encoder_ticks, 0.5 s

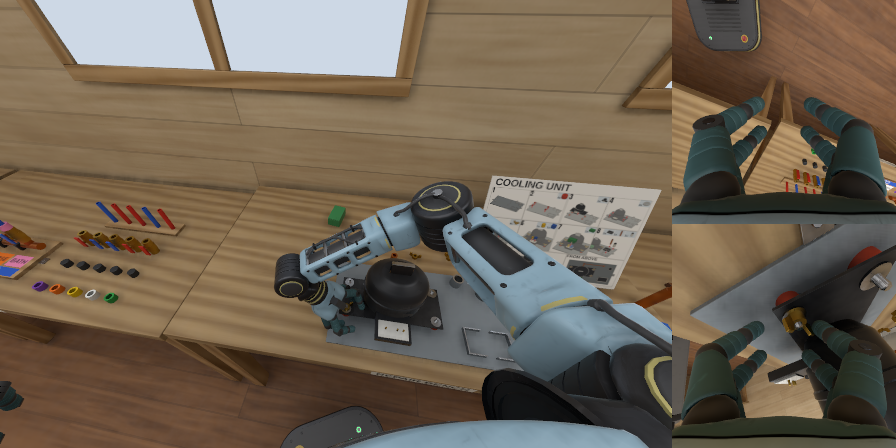R joints 82 13 -115 95 88 -99 134, 346 -125 48, -19 -55 -81, 68 -67 30, 49, tips 19 -28 131, 19 37 132, -19 29 131, -19 -29 131. L joints 72 118 -62 137 104 -91 -69, 268 408 251, 0 0 -100, 0 100 0, 40, tips 18 28 131, 19 -28 131, -19 -28 131, -19 28 131. Torso joints 773. Base. Camera 131 -21 625, 67 -20 -72, -28 -96 0
2983,2200,743,3130,3047,921,3577,49,19,-28,131,19,37,132,-19,29,131,-19,-29,131,2863,3393,1338,3604,3234,1008,1264,40,18,28,131,19,-28,131,-19,-28,131,-19,28,131,773,0,0,2048

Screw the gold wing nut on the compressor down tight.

3045,2328,772,3310,2960,1018,3382,0,19,5,118,19,-15,110,-19,-18,108,-19,18,108,2863,3392,1338,3604,3233,1008,1265,40,18,28,131,19,-28,131,-19,-28,131,-19,28,131,773,0,0,2048
